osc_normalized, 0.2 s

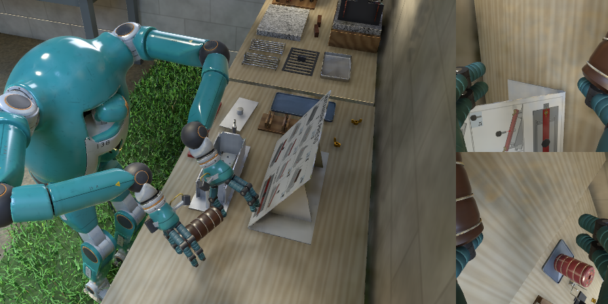R 600 -234 125, 64 -6 -77, 72 -32 62, 102, tips 0 -62 144, 12 57 147, -12 57 147. L 640 -50 140, 65 -10 -75, -76 -12 -64, 98, tips 0 59 145, 12 -56 147, -12 -56 147. Base. Camera 1001 -763 1066, -36 65 -67, 86 51 3

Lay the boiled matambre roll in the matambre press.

[0.008, 0.038, 0.252, -0.013, 0.000, 0.040, -0.58, 0.000, 0.017, 0.008, 0.000, 0.000, 0.000, 0.000, 0.000, 0.000, -0.021, 0.032, 0.254, -0.001, 0.003, 0.033, -0.58, 0.000, 0.000, 0.000, 0.000, 0.000, 0.000, 0.000, 0.000, 0.000, 0.000, 0.000, 0.000]
